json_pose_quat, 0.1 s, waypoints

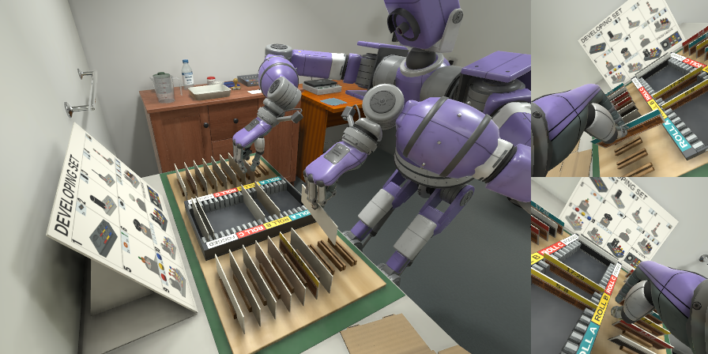R 562 -101 955, 5 0 -100, 100 -4 5, 2, tips 15 35 124, 16 59 126, 6 43 73, -10 40 66. L 519 166 996, 2 -2 -100, -100 -2 -2, 0, tips 15 -39 124, 17 -51 125, 7 -44 66, -10 -41 59. Base. Camera 824 536 1348, -38 -76 -52, -90 44 0
{"right": {"position": [0.562, -0.101, 0.955], "rotation": [0.016, 0.720, 0.693, 0.017], "gripper": 0.002, "thumb": [0.015, 0.035, 0.124], "index": [0.016, 0.059, 0.126], "middle": [0.006, 0.043, 0.073], "ring": [-0.010, 0.040, 0.066]}, "left": {"position": [0.519, 0.166, 0.996], "rotation": [0.001, 0.715, -0.699, 0.015], "gripper": 0.000, "thumb": [0.015, -0.039, 0.124], "index": [0.017, -0.051, 0.125], "middle": [0.007, -0.044, 0.066], "ring": [-0.010, -0.041, 0.059]}, "base": [0.000, 0.000, 0.000]}

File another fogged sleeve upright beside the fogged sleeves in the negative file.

{"right": {"position": [0.545, -0.147, 0.953], "rotation": [0.008, 0.714, 0.700, 0.007], "index": [0.015, 0.058, 0.126], "ring": [-0.010, 0.040, 0.065]}, "left": {"position": [0.505, 0.110, 0.998], "rotation": [0.001, 0.727, -0.686, 0.029], "thumb": [0.016, -0.049, 0.120], "index": [0.019, -0.041, 0.121], "middle": [0.007, -0.044, 0.064], "ring": [-0.010, -0.041, 0.057]}, "base": [0.000, -0.001, 0.001]}
